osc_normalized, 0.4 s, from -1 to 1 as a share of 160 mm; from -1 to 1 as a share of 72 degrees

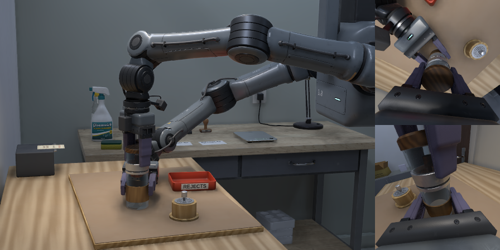R 623 86 1112, 13 97 -18, 99 -14 0, 60. L 622 81 1190, 0 0 -100, -52 85 0, 60. Base. Camera 660 1487 1544, -12 -98 -19, -99 12 1

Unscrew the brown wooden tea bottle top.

[0.000, 0.000, 0.000, 0.000, 0.000, 0.000, -0.07, 0.000, 0.000, 0.000, -0.001, 0.000, 0.002, -0.55, 0.000, 0.000, 0.000]
